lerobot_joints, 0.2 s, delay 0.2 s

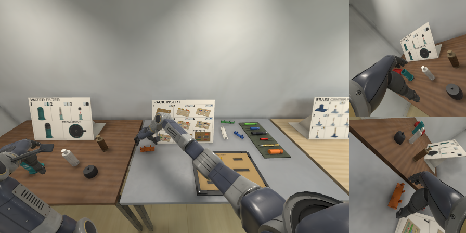R joints -4 60 -34 40 57 -68 -62, 634 49 62, 14 -1 -99, 17 99 1, 96, tips 15 -12 123, 21 106 124, 4 106 125, -13 107 122, -27 103 103. L joints 20 35 13 118 -1 -94 -8, 484 427 254, 33 18 -93, -82 -43 -37, 96, tips 15 12 123, 21 -106 124, 4 -106 125, -13 -107 122, -28 -104 102. Torso joints 628. Base. Head -13 37. Camera 119 -18 643, 78 -18 -60, -22 -98 0
{"right_j1.pos": -4.5, "right_j2.pos": 60.4, "right_j3.pos": -33.7, "right_j4.pos": 40.2, "right_j5.pos": 56.8, "right_j6.pos": -67.9, "right_j7.pos": -61.6, "right_grip.pos": 100, "right_thumb_x.pos": 15.2, "right_thumb_y.pos": -12.1, "right_thumb_z.pos": 122.8, "right_index_x.pos": 20.9, "right_index_y.pos": 105.5, "right_index_z.pos": 124.2, "right_middle_x.pos": 4.2, "right_middle_y.pos": 106.1, "right_middle_z.pos": 125.2, "right_ring_x.pos": -12.6, "right_ring_y.pos": 106.9, "right_ring_z.pos": 121.6, "right_little_x.pos": -27.5, "right_little_y.pos": 103.1, "right_little_z.pos": 102.9, "left_j1.pos": 20.0, "left_j2.pos": 35.2, "left_j3.pos": 13.5, "left_j4.pos": 118.2, "left_j5.pos": -1.4, "left_j6.pos": -93.8, "left_j7.pos": -8.4, "left_grip.pos": 100, "left_thumb_x.pos": 15.0, "left_thumb_y.pos": 12.0, "left_thumb_z.pos": 123.1, "left_index_x.pos": 21.1, "left_index_y.pos": -105.7, "left_index_z.pos": 124.2, "left_middle_x.pos": 4.0, "left_middle_y.pos": -106.2, "left_middle_z.pos": 125.3, "left_ring_x.pos": -12.6, "left_ring_y.pos": -106.9, "left_ring_z.pos": 121.5, "left_little_x.pos": -28.2, "left_little_y.pos": -104.4, "left_little_z.pos": 102.2, "t1.pos": 627.6, "forward.pos": 0.0, "left.pos": 0.0, "turn_left.pos": 0.0, "pan.pos": -12.6, "tilt.pos": 36.8}

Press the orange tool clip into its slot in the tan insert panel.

{"right_j1.pos": -5.4, "right_j2.pos": 59.2, "right_j3.pos": -33.1, "right_j4.pos": 36.4, "right_j5.pos": 57.4, "right_j6.pos": -65.1, "right_j7.pos": -65.4, "right_grip.pos": 100, "right_thumb_x.pos": 15.2, "right_thumb_y.pos": -12.2, "right_thumb_z.pos": 122.8, "right_index_x.pos": 20.9, "right_index_y.pos": 105.7, "right_index_z.pos": 124.1, "right_middle_x.pos": 4.3, "right_middle_y.pos": 106.3, "right_middle_z.pos": 125.2, "right_ring_x.pos": -12.5, "right_ring_y.pos": 106.4, "right_ring_z.pos": 121.8, "right_little_x.pos": -27.8, "right_little_y.pos": 104.4, "right_little_z.pos": 101.9, "left_j1.pos": 20.0, "left_j2.pos": 35.2, "left_j3.pos": 13.5, "left_j4.pos": 118.2, "left_j5.pos": -1.4, "left_j6.pos": -93.7, "left_j7.pos": -8.4, "left_grip.pos": 100, "left_thumb_x.pos": 15.0, "left_thumb_y.pos": 12.0, "left_thumb_z.pos": 123.1, "left_index_x.pos": 21.1, "left_index_y.pos": -105.7, "left_index_z.pos": 124.2, "left_middle_x.pos": 4.0, "left_middle_y.pos": -106.2, "left_middle_z.pos": 125.3, "left_ring_x.pos": -12.6, "left_ring_y.pos": -106.9, "left_ring_z.pos": 121.5, "left_little_x.pos": -28.2, "left_little_y.pos": -104.4, "left_little_z.pos": 102.2, "t1.pos": 627.6, "forward.pos": -0.2, "left.pos": -0.2, "turn_left.pos": 0.0, "pan.pos": -12.6, "tilt.pos": 36.8}
